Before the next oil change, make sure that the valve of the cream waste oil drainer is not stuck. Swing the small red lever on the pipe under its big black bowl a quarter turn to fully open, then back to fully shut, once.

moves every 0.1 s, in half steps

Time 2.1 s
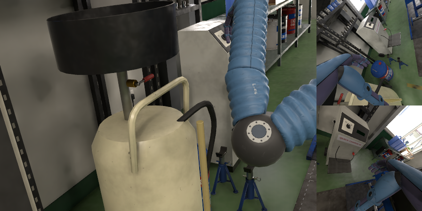C521 R692560645500600500478500598116t515473639i523611642m506611642r489611637e810558595 L564561522500600500522500402116t515527639i523389642m506389642r489388637e546588414

R502500502 L502498502
R500500502 L502496500t508495502i500496499m500499500
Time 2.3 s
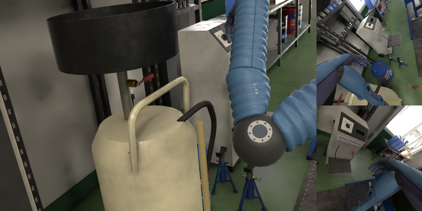C521 R694560645500600500478500598116t515473639i523611642m506611642r489611637e811558594 L565561522500600500522500402116t515527639i523389642m506389642r489388637e546589414

R493500503 L496498501t539471504i501482493m500490500r500495499
R491502502 Lt567433490i502471487m499467495r498480496
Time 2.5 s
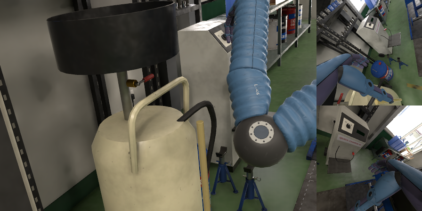C521 R692560645500600500478500597116t515473639i523611642m506611642r489611637e810557595 L563561522500600500522500402115t544509643i524376638m506381642r489385637e547589414

R495502503 L497500504t560401465i503461475m499459490r495466489
Lt514392447i502476483m498459481r493461480
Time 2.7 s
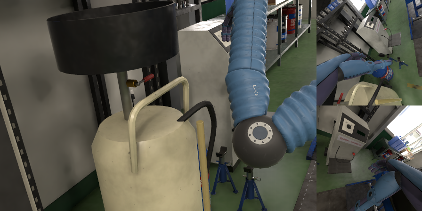C521 R691560645500600500477500597116t515473639i523611642m506611642r489611637e809557595 L563561522500600500522500402075t593439617i526350622m505349635r486359629e547589414

Lt480423457i501488490m499474483r495476484
L507496505i501492492m499486487r498488489
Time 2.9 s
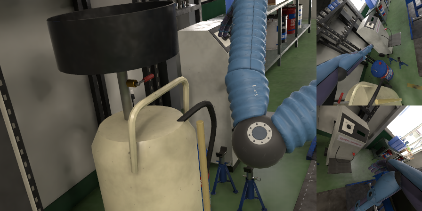C521 R691560645500600501477500597116t515473639i523611642m506611642r489611637e809557595 L563561522500600500522500402035t574388587i526345617m504332622r482342618e546589414

L507498505t486489495m500494493r499494493
R508500501 L507498505t491495498
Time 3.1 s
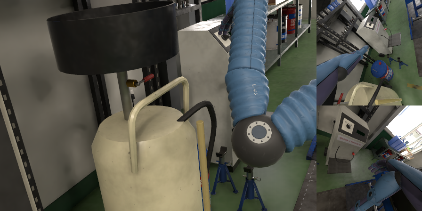C521 R692560645500600501478500597116t515473639i523611642m506611642r489611637e810558595 L563561522500600500522500402034t567383585i527339612m504328618r482339613e546589414

L499506506499492504500
L488520512498478510500r500499500
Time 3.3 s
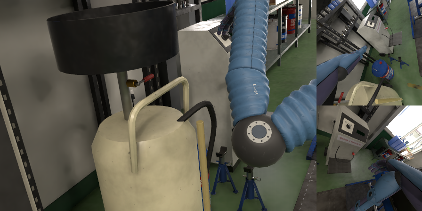C521 R692560645500600501478500597116t515473639i523611642m506611642r489611637e810558595 L562562523498600500526500403032t562380584i527339611m504328617r482337612e546589414

L479530514496468511500
L477534516498466512500
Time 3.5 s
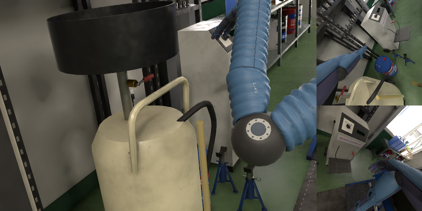C521 R692560645500600500478500597116t515473639i523611642m506611642r489611637e810558595 L560566524494600498538500408032t562380584i527339611m504328617r482337612e546587413

L477534516499466514500
L477534514499466514500
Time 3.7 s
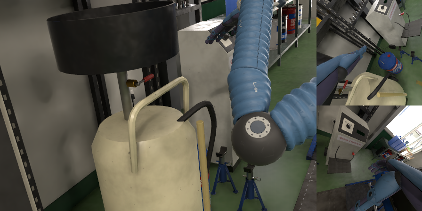C521 R692560645500600500478500597116t515473639i523611642m506611642r489611637e810558595 L557569525490599497549502413032t562380584i527339611m504328617r482337612e546586412

L477534514499466514500
L477534512499466514500
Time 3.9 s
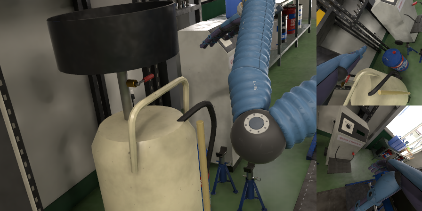C521 R692560645500600500478500597116t515473639i523611642m506611642r489611637e810558595 L554573526486599495560505420032t562380584i527339611m504328617r482337612e545585411

L477534512501468514500
L476534510504468513500
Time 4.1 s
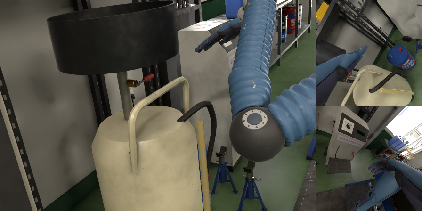C521 R692560645500600500478500597116t515473639i523611642m506611642r489611637e810558595 L551577527482598494569508428032t562380584i527339611m504328617r482337612e545583411

L476532508503468515500
L477532506505468515500e506504487
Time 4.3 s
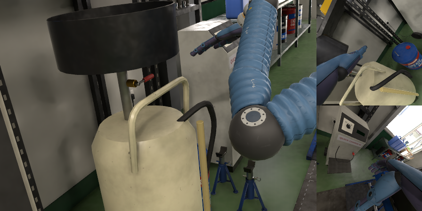C521 R692560645500600500478500597116t515473639i523611642m506611642r489611637e810558595 L548580527478597493576513437032t562380584i527339611m504328617r482337612e544582411

L477530504507468516500
L476528498509468516500
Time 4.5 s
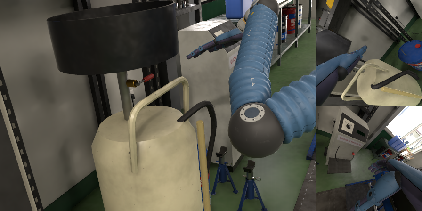C521 R692560645500600501478500597116t515473639i523611642m506611642r489611637e810558595 L545584527473596493583519447032t562380584i527339611m504328617r482337612e544580410

L477524494511470518500
L480524488513472519500
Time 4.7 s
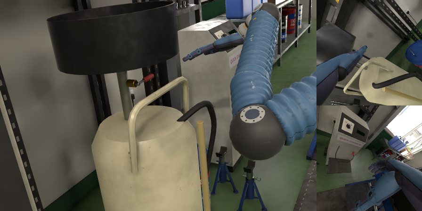C521 R692560645500600500478500597116t515473639i523611642m506611642r489611637e810558595 L542586526468595495586527458032t562380584i527339611m504328617r482337612e544581409

L484522485515474519500
L489520480517478519500
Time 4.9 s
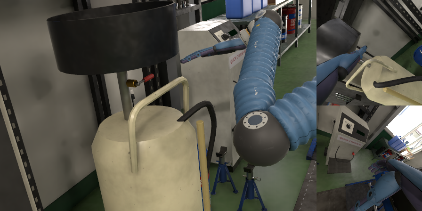C521 R692560645500600500478500597116t515473639i523611642m506611642r489611637e810558595 L540589524462592497588535468032t562380584i527339611m504328617r482337612e546584408

L496516475518482522500e535548456
L503514474519486520500e538550450
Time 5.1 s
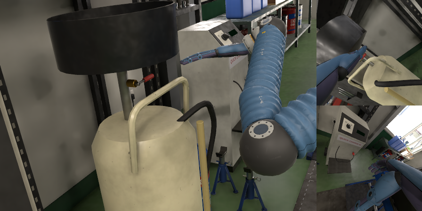C521 R692560645500600500478500597116t515473639i523611642m506611642r489611637e810558595 L539590521455589501587544476032t562380584i527339611m504328617r482337612e548588405

L506508479514490515500e532540457
L504506489508494510500
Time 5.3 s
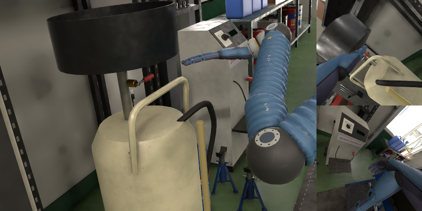C521 R692560645500600500478500597116t515473639i523611642m506611642r489611637e810558595 L539591519451587504585549481032t562380584i527339611m504328617r482337612e551591401

L505502497505498507500
hold
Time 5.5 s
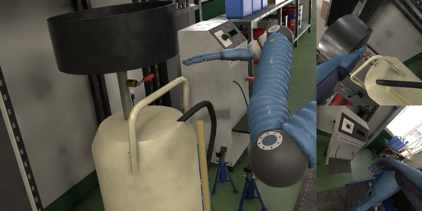C521 R692560645500600500478500597116t515473639i523611642m506611642r489611637e810558595 L539591518449586505584551482032t562380584i527339611m504328617r482337612e552593400

hold
hold
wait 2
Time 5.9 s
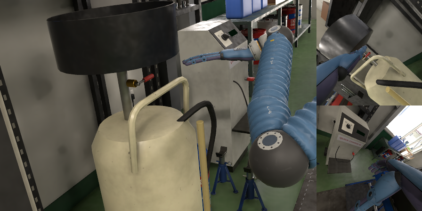C521 R692560645500600500478500597116t515473639i523611642m506611642r489611637e810558595 L539591518449586505584551482032t562380584i527339611m504328617r482337612e552592400

L503498507
hold
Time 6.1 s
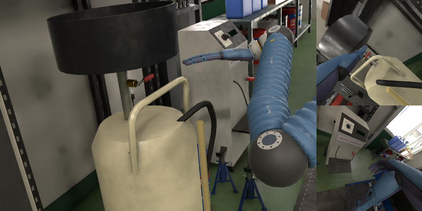C521 R692560645500600500478500597116t515473639i523611642m506611642r489611637e810558595 L539591518449586505584551482032t562380584i527339611m504328617r482337612e552592400

hold
L499498506498500498500
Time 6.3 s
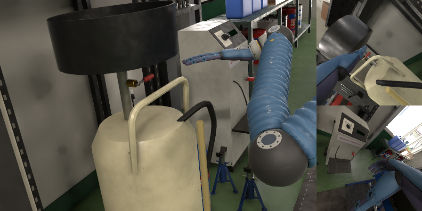C521 R692560645500600500478500597116t515473639i523611642m506611642r489611637e810558595 L539591518449586505584551482032t562380584i527339611m504328617r482337612e552592400

L483498517498500489500
L464498530496502479500
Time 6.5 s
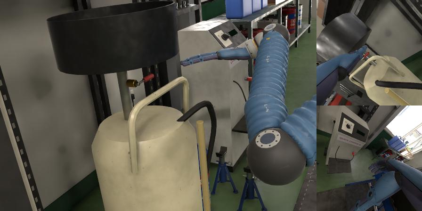C521 R692560645500600501478500597116t515473639i523611642m506611642r489611637e810558595 L537591520454589504587546481032t562380584i527339611m504328617r482337612e551592401

L455496534495502473500
L455494532497502473500e497506516
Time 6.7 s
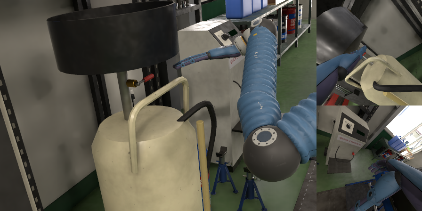C521 R692560645500600500478500597116t515473639i523611642m506611642r489611637e810558595 L532591524463593502591536480032t562380584i527339611m504328617r482337612e550592405

L456494529497504473500
L459496525496504475500
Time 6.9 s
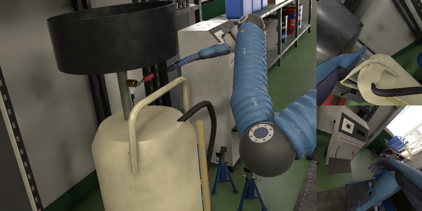C521 R692560645500600501478500597116t515473639i523611642m506611642r489611637e810558595 L528591526473596501594527478032t562380584i527339611m504328617r482337612e549591407

L460500521496502477500
L462504519496502479500
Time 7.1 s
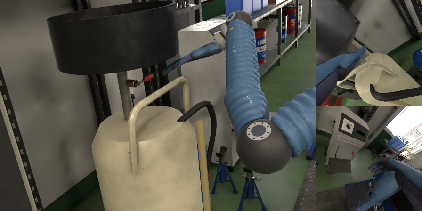C521 R692560645500600501478500597116t515473639i523611642m506611642r489611637e810558595 L524592528481598500596518477032t562380584i527339611m504328617r482337612e548590410

L465510516497504483500
L469514513496504487500
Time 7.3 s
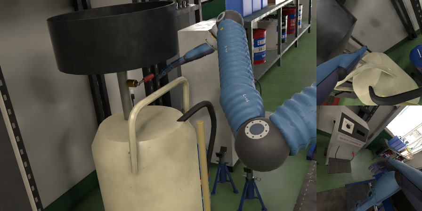C521 R692560645500600500478500597116t515473639i523611642m506611642r489611637e810558595 L521593529486599499596513476032t562380584i527339611m504328617r482337612e547590411

L472516509496502489500
L474516509497500493500
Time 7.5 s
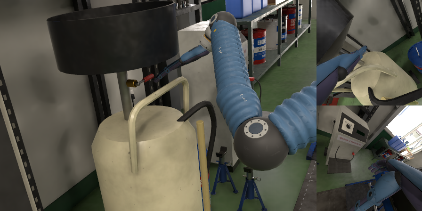C521 R692560645500600501478500597116t515473639i523611642m506611642r489611637e810558595 L518595530491600497596508475032t562380584i527339611m504328617r482337612e547590412

L474518509
L478518510e506510491
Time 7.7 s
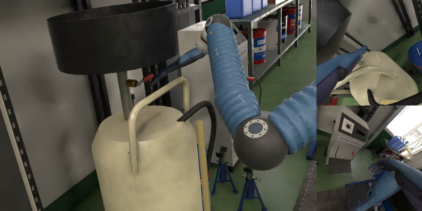C521 R692560645500600500478500597116t515473639i523611642m506611642r489611637e810558595 L515597530492600497597507475032t562380584i527339611m504328617r482337612e547590412

L480512509e506508491
L482506507500500502500e506508491
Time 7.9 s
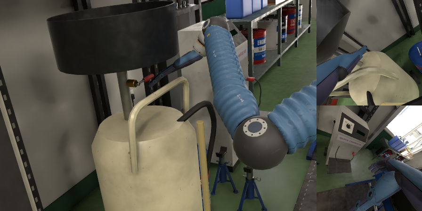C521 R692560645500600500478500597116t515473639i523611642m506611642r489611637e810558595 L513599531491600497596508475032t562380584i527339611m504328617r482337612e547589412

L486498501499502514500e509510483
L491494496501506529500e514512470
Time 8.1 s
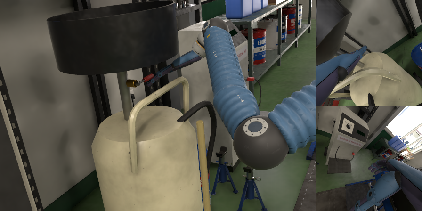C521 R692560645500600500478500597116t515473639i523611642m506611642r489611637e810558595 L511599531485599497596514474032t562380584i527339611m504328617r482339615e547589411

L493492495502506535500r500499498
L489490494503504539500r500499498
